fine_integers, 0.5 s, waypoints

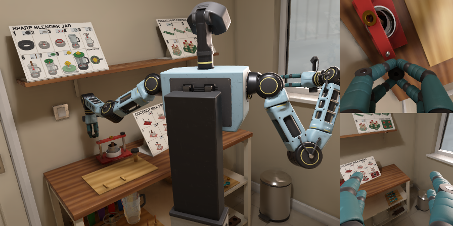R 340 -315 1341, 76 62 -20, 62 -78 -9, 112, tips 19 -66 131, 19 66 131, -19 66 131, -19 -66 131. L 173 754 1044, -1 0 -100, -81 -58 0, 0, tips 19 6 130, 19 -7 130, -19 -7 130, -19 7 130. Base. Camera -948 -330 1588, 85 43 -29, 43 -90 -8
33977,-31495,134121,-20263,-6193,-16054,11170,1858,-6586,13115,1857,6570,13121,-1857,6570,13121,-1857,-6570,13121,17332,75378,104411,27930,-14346,-107,0,1883,633,13010,1857,-655,13027,-1857,-716,12986,-1857,663,12993,0,0,0

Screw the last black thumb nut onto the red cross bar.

33984,-31489,134120,-20261,-6180,-16045,11170,1858,-6583,13116,1857,6567,13122,-1857,6567,13123,-1857,-6567,13123,18938,75120,103742,28667,-12940,-17,0,1815,195,12804,1857,150,12700,-1857,-77,12683,-1857,-54,12682,-7,4,-1
